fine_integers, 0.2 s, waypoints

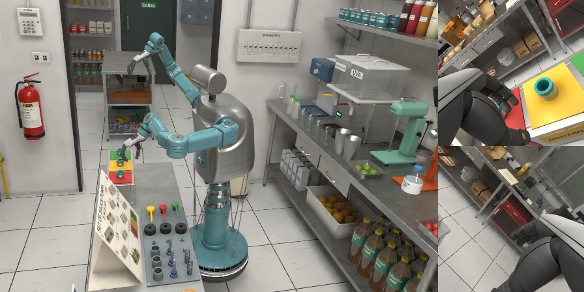R 403 -408 487, 0 0 -100, 100 0 0, 96, tips 15 -12 123, 21 106 124, 4 106 125. L 528 73 178, 2 -2 -100, -98 -19 -1, 40, tips 14 -19 125, 24 -75 126, 6 -74 126. Base. Camera 731 1739 1039, -34 -84 -42, -94 34 8
40302,-40846,48659,-22200,-22192,33,9600,1504,-1201,12308,2121,10563,12425,404,10633,12533,52750,7314,17820,24134,-19987,425,4001,1449,-1929,12476,2357,-7473,12582,591,-7388,12551,0,0,0

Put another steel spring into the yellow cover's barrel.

40291,-40841,48674,-22213,-22212,2,9600,1500,-1198,12308,2123,10560,12426,403,10630,12534,50555,17362,16497,24179,-19886,276,4018,1463,-1914,12478,2354,-7479,12580,587,-7321,12553,24,-56,4
